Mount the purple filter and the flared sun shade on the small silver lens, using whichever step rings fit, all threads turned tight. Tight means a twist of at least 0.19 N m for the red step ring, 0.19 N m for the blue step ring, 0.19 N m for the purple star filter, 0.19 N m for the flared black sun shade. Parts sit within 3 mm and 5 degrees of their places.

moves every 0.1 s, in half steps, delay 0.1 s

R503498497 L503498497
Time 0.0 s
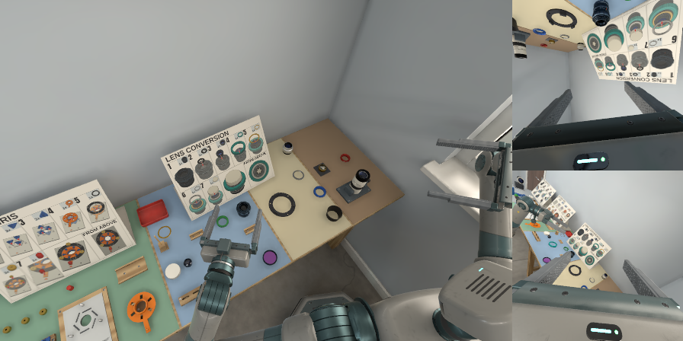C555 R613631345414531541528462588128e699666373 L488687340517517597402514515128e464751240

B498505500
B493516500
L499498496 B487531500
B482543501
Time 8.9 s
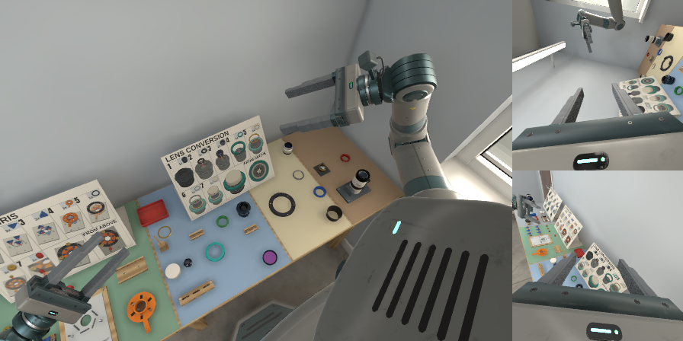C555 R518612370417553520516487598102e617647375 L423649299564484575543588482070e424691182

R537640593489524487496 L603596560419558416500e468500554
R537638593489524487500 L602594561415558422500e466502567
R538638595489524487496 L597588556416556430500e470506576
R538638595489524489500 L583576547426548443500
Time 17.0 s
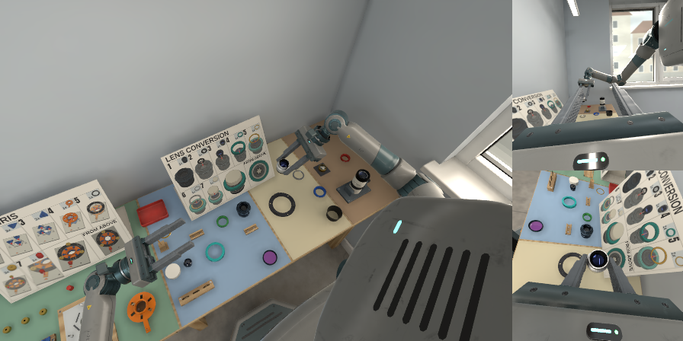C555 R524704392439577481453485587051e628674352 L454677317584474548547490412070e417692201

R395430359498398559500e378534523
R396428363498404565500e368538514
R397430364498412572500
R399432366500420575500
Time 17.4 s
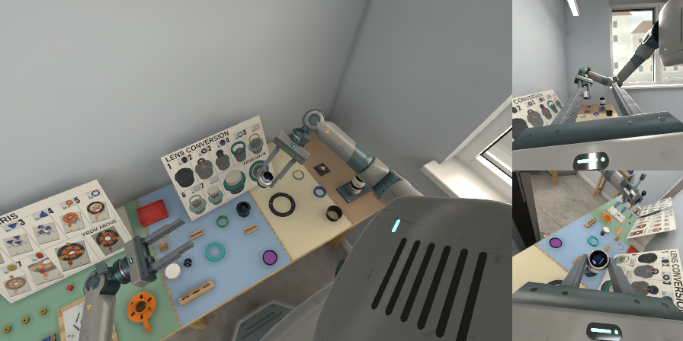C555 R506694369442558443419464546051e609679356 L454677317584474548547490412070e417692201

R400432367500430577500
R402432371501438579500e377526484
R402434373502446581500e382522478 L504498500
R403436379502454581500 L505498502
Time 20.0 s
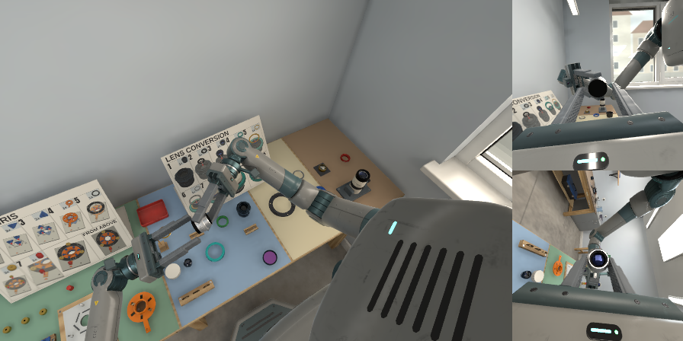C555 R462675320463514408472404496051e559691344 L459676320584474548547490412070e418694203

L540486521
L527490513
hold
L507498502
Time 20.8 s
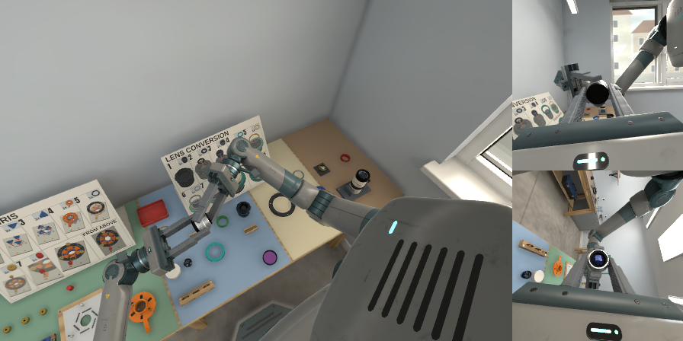C555 R462675320463514408472404496051e559691344 L465674323584474548547490412051e420695207

hold
hold
R504498499500500500512
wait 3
R518494508
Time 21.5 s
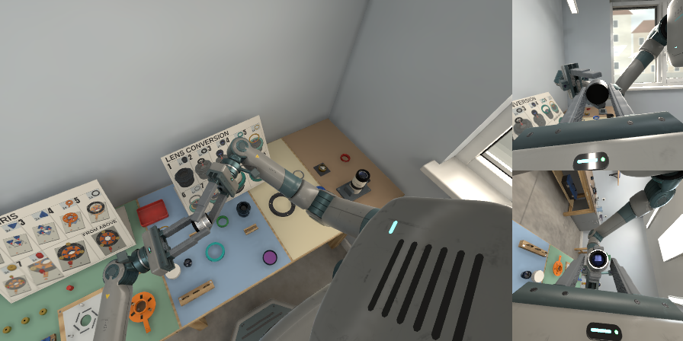C555 R462675320463514408472404496063e559691344 L465674324584474548547490412051e420695207

R541486522
R573486544499502492500
R604496566499504477500
R621514583500506457500e607462565
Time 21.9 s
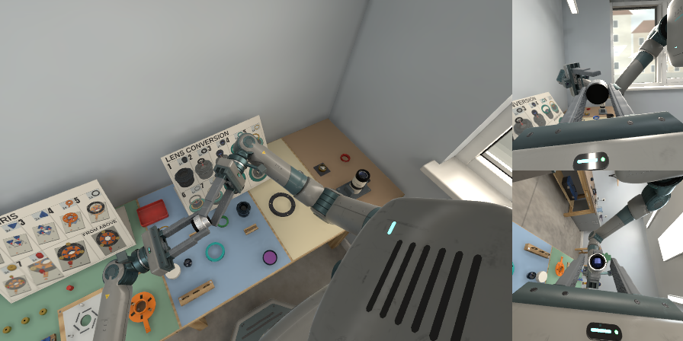C555 R469673325463515409470405497063e563690346 L465674323584474548547490412051e420695207

R627530594500510440500e621444577 L504496500497500499500
R627540598502516428500e621434572 L502496499494502496500
R628546600502520424500e620424569 L502498499491502495500
R628550600506524422500e620414564 L501498497490504496500
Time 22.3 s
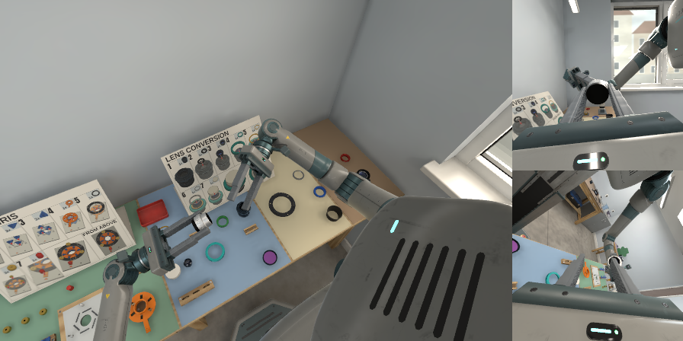C555 R490678341464528411439421500063e583683357 L465674324584474548547487412051e419695207

R629550602508528422500e612414555 L501498497490504496500
R627550603510532421500e601418542 L502496499489504494500
R627552603512536422500 L502496499488504492500
R627552603515540423500 L502498499486504491500
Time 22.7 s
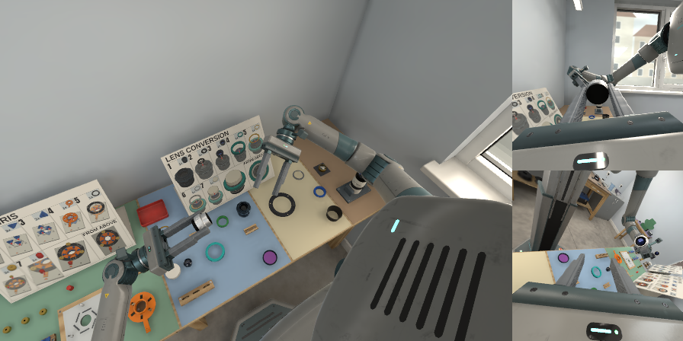C555 R512687358467548419411456511063e603669366 L465674324584474548544480412051e418694206

R627552604517546424500 L501498497486504491500
R627550604518550426500 L501498497484504491500e495498504
R630550606521554429500 L501496497484506491500
R628548606523558433500 L501496497483506490500
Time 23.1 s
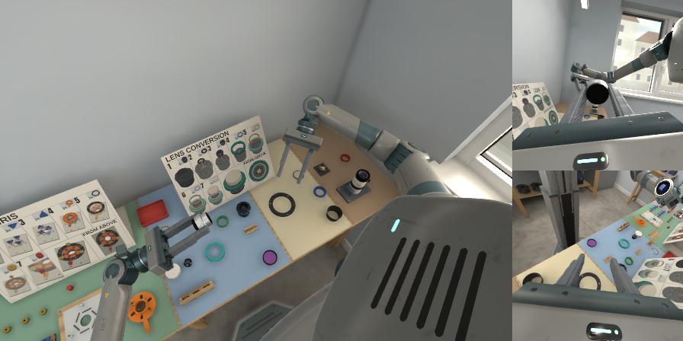C555 R533696376472568432406496535063e617658369 L465674324584474548541470414051e417693206

R628548606524562437500 L501496497482506488500
R629548608526566440500 L501498497480506488500
R628548606525568445500 L501498497481506490500
R628548606527570448500 L499496498483506490500
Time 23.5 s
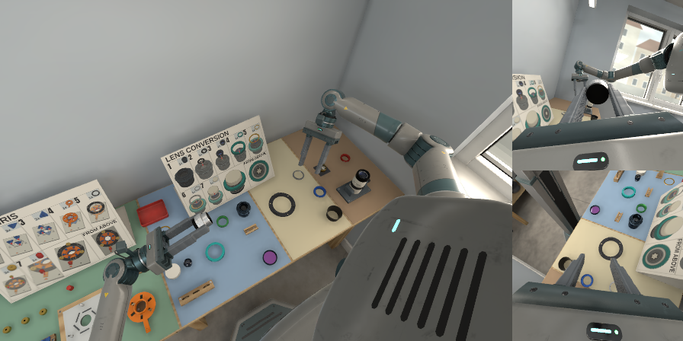C555 R555705395480585452429521567063e629649368 L466674324584474548535458416051e415692206

R628546606527572453500 L501496497483506490500
R628544606528574457500 L501498497485504489500
R629544608528576463500 L501498497486504491500
R626542607528576467500 L499498496486504493500
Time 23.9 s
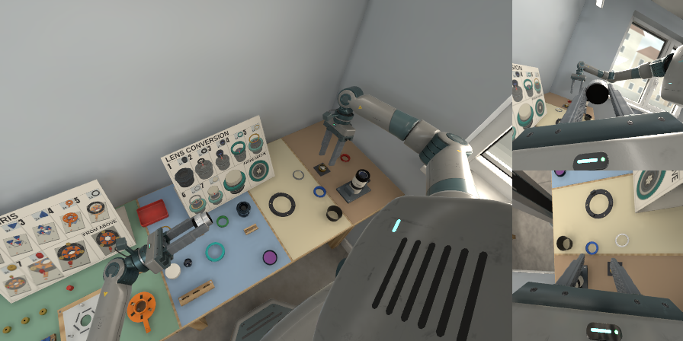C555 R577713413488595472471524593063e638643366 L466674324584474548530448420051e413691206

R626542607528576472500 L499496496487504494500
R622546602527574476500 L499496496489504494500
R616552598527572481500 L499498498491504493500
R599568581523560487500 L499498498491504493500
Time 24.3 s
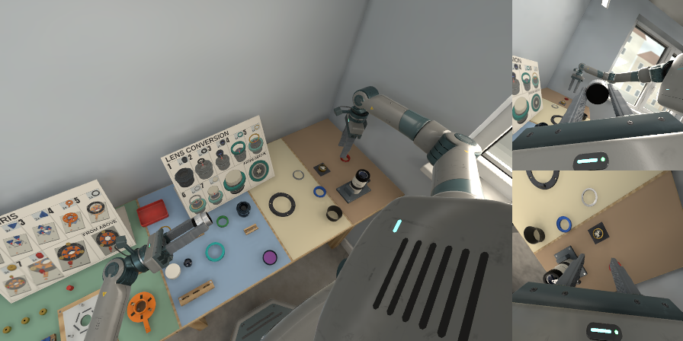C555 R599721431496599490517511598063e642641364 L466673324584475548526441424051e412689206

R571588560518544491500 L499498498491502495500
R541598533511526496500 L501498497492502497500
R517594515 L500498496494502496500
R503570503504504499500
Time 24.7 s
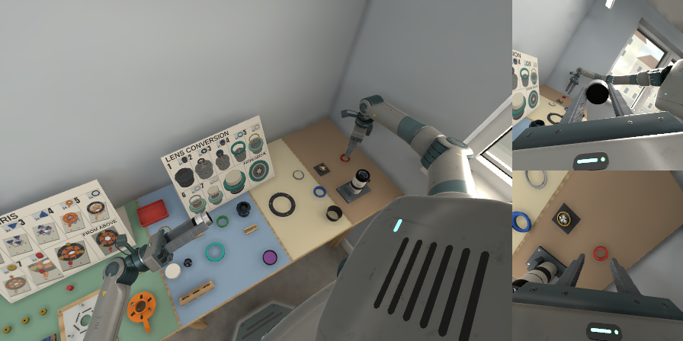C555 R611736442499600499542501591063e639646364 L466673324584475548523436427051e411689206

R497540497
L499498496499500498500
hold
hold
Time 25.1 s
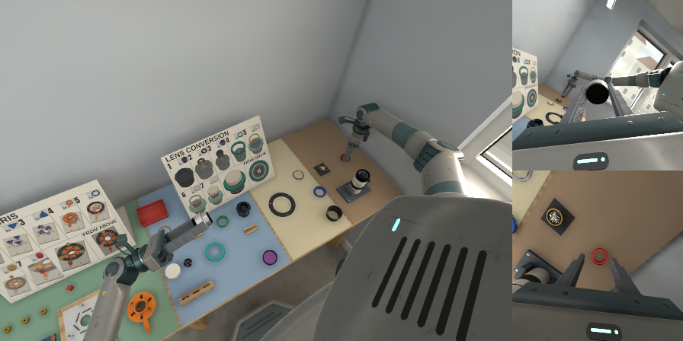C555 R611743442500600500543500590063e636650364 L466673324584474548522435427051e411688206

R499498498
hold
hold
hold
hold
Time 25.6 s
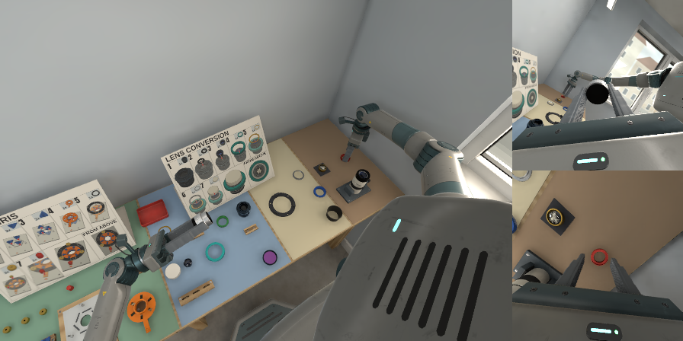C555 R611743442500600500543500590063e636650364 L466673324584474548521435427051e411688206

R497496497
R494496496
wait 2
R499496496
hold
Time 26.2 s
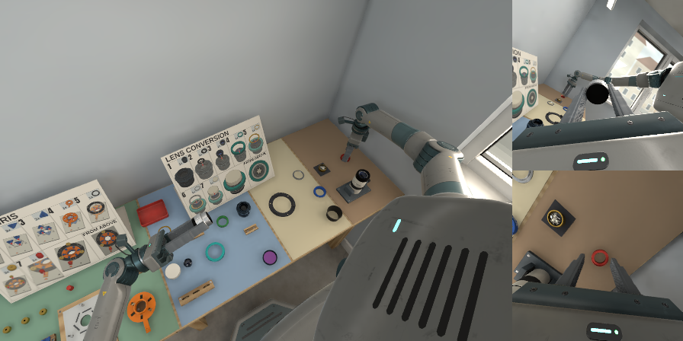C555 R610743442500600500543500590063e636650364 L466673324584474548521435427051e411688206

hold
R507512502
R513530506
R511542506
R507540502
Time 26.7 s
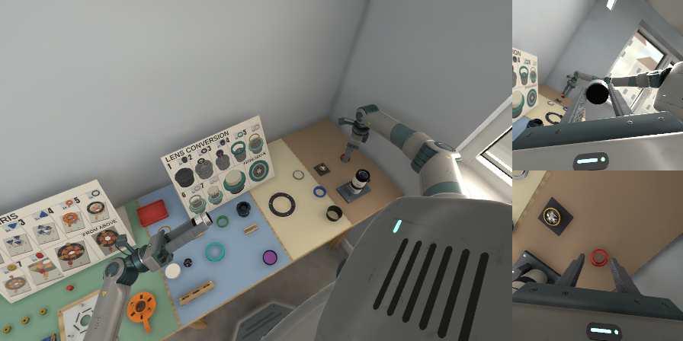C555 R612746442500600500543500590063e634651364 L466673324584474548522435427051e411688206

R502526499
hold
hold
R501498497500500500473
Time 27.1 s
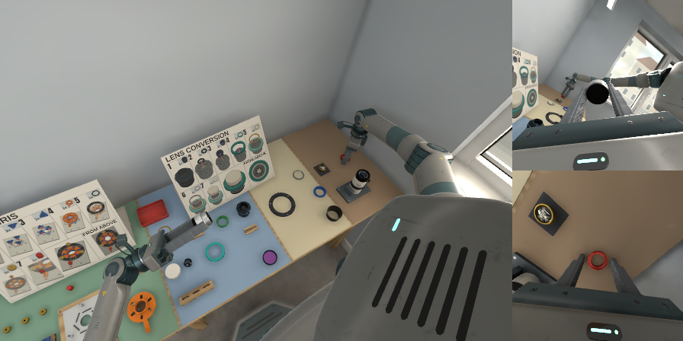C555 R612751443500600500543500590063e631654365 L466673324584474548521435427051e411688206

hold
hold
hold
R499496496
hold
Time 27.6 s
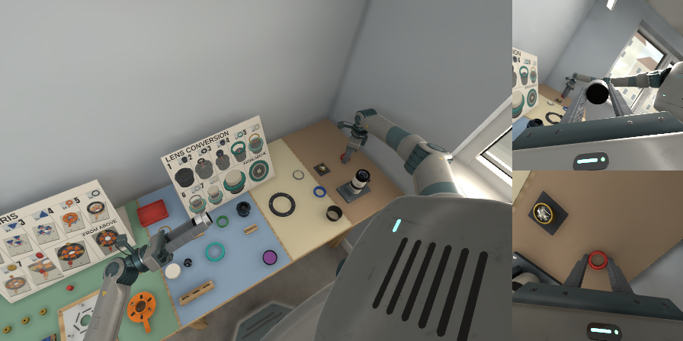C555 R612751443500600500543500590046e631654365 L466673324584474548521435427051e411688206

hold
hold
R499464498502488499500
R499428496500472500500
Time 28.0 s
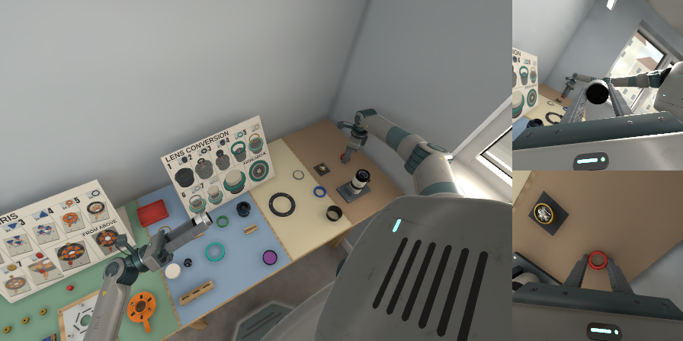C555 R612751443500600500542500591046e631654365 L466673324584474548521435427051e411688206

R494386491501452502500
R481364480498440505500
R452364455496430510500
R420382428492426518500
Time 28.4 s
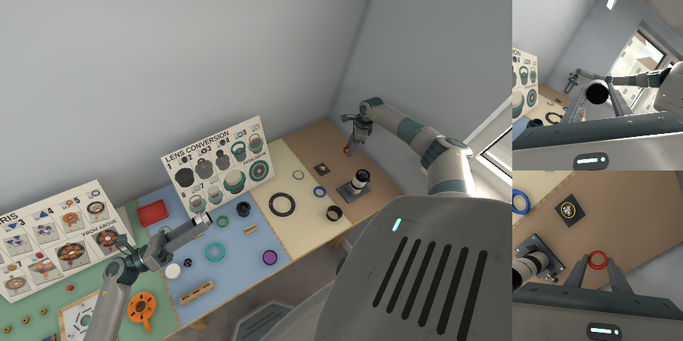C555 R611733442499600500516500599046e639646364 L466673324584474548521435427051e411688206

R394408406491426525500
R378426393489428532500
R371438387491430536500
R368442384492432540500
